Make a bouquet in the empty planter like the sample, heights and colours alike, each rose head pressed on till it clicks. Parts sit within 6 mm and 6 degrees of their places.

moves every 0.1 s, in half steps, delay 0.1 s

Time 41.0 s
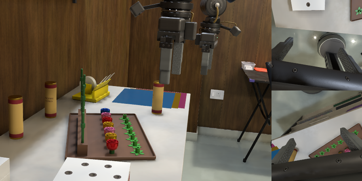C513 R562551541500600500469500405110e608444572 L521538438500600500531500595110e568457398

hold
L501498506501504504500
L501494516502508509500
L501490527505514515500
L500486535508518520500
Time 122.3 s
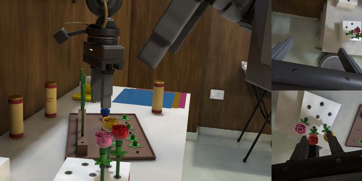C513 R482551436500600500454500589046e502462492 L506513347452587513527500596110e592448304

R470470615
R471476613
R471480613
R470482615
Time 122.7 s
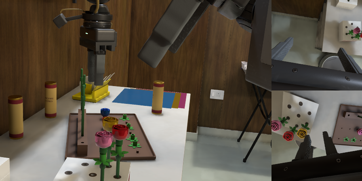C513 R477546457500600500454500589030e502459508 L507513347452587513527500596110e592448304

R470484616
R470488618e520490587
R470494616e521494581
R470500615e521500575
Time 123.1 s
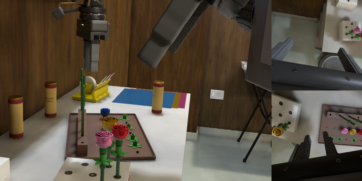C513 R471543483500600500454500589030e507457531 L507513347452587513527500596110e592448304

R470506615
R468514614
R469526612
R472544605
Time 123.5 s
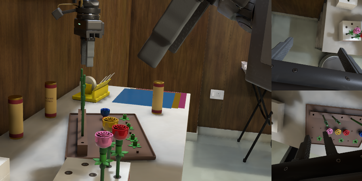C513 R466545503500600500454500589030e510458542 L507513347452587513527500596110e592448304

R476560595
R483574570e497556540
R488582544e491560529
R494572521
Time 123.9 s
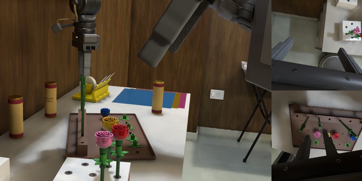C513 R461560521501600500454500589030e510470553 L507513347452587513527500596110e592448304

R497550506
R500524498e495526505
R502508498e499514506
hold
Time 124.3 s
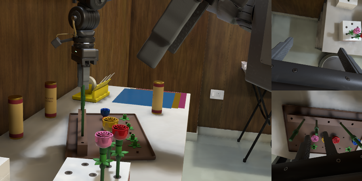C513 R461567522500600500454500589030e508475554 L506513347452587513527500596110e592448304

hold
hold
R500518498
R501536496
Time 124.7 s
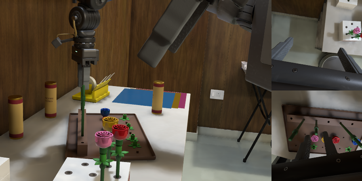C513 R461568522500600500454500589030e508476554 L506513347452587513527500596110e592448304

R500540498
R500528500
R500514500
hold
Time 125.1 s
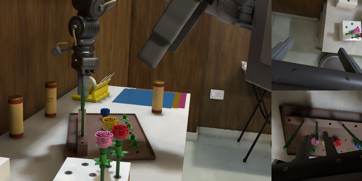C513 R461574522500600500454500589030e507479554 L506513347452587513527500596110e592448304

hold
R502500500500500500470
hold
R500500500
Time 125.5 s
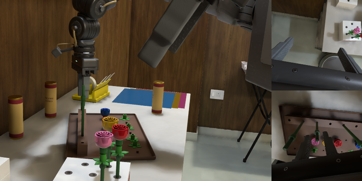C513 R461574522500600500454500589025e507480554 L506513347452587513527500596110e592448304

hold
hold
hold
R500496500
R500476500
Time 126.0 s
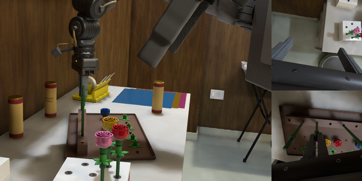C513 R461574522500600500454500589007e507480554 L506513347452587513527500596110e592448304

R500452500
R496440497
R494442489
R481446462500498500500
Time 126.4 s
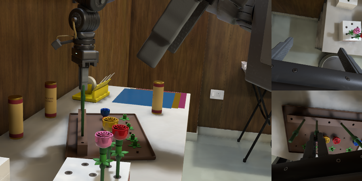C513 R461565522500600500454500589007e508474553 L507513347452587513527500596110e592448304

R472450434
R477458406500496500500
R490466390
R507476385500496500500
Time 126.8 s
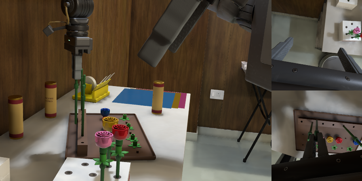C513 R456556507500600500452500588007e504469540 L506513347452587513526500596110e592448304

R519480386500496500500
R529486387500496500500
R533488388500496500500e495476428
R535490389e498474422
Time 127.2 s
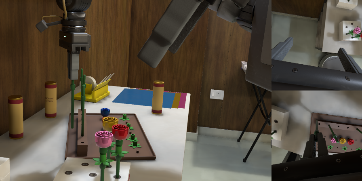C513 R460552484500600500450500587007e501466525 L507513347452587513526500596110e592448304

R533488388498496500500e499480420
R532486386498496500500
R531484388
R537488389500496500500
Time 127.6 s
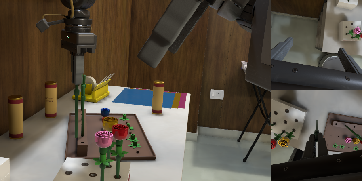C513 R466549461500600500448500586007e500463508 L507513347452587513526500596110e592448304

R544494394500496500500
R555502400500496500500
R561508412
R559514434498498500500e511496453
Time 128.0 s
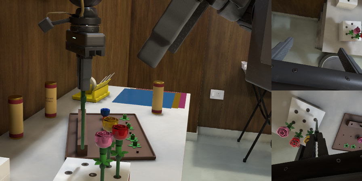C513 R475549440500600500446500584007e502464492 L506513347452587513526500596110e592448304

R549516458498498500500e512490470
R528522483e505498485
R511528496
R502522502500500500500
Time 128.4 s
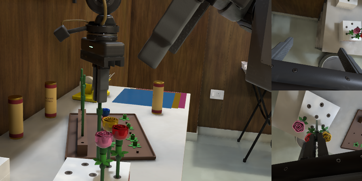C513 R484553432500600500445500584007e503464488 L507513347452587513527500596110e592448304

hold
hold
hold
hold
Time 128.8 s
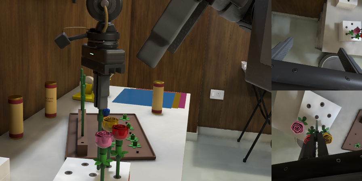C513 R483555432500600500445500584007e502465488 L506513347452587513527500596110e592448304

hold
R496502499
R492502499
R491504496
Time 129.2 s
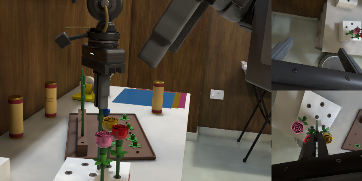C513 R483555432500600500445500584007e502465487 L506513347452587513527500596110e592448304

R491504496
R491506496
R491506496
R492508499
